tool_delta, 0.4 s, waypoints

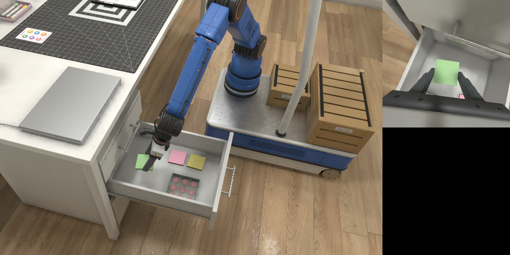R -135 1119 767, -37 93 1, 4 1 100, 75. Camera 1247, 4 76 65, 100 -5 0

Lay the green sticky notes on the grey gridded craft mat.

R532555362500500500490
